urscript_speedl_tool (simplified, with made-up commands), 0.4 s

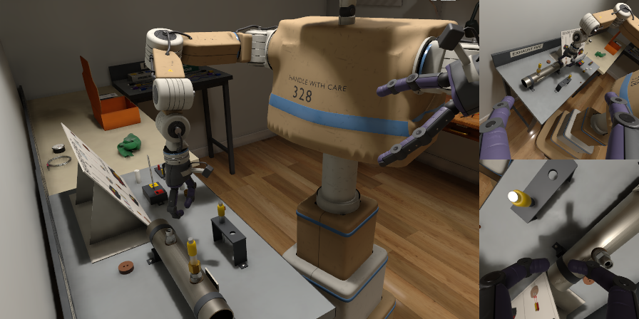R -172 529 793, -1 100 -1, -31 -1 -95, 22, tips 0 -20 130, 0 19 130. L 204 205 518, -72 56 42, 25 -36 90, 126, tips 0 75 146, 0 -74 147. Base. Camera 660, -3 44 90, 100 6 0

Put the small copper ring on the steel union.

right: speedl(in_tool([0.022, -0.224, 0.072, 0.00, 0.01, -0.07]), a=5)
right: rq_move(212)
right: set_thumb([0.000, 0.000, 0.000])
right: set_index([0.000, 0.000, 0.000])
left: speedl(in_tool([0.000, 0.000, 0.000, 0.00, 0.00, 0.00]), a=5)
left: rq_move(0)
left: set_thumb([0.000, 0.000, 0.000])
left: set_index([0.000, 0.000, 0.000])
set_base([0.000, 0.000, 0.000])
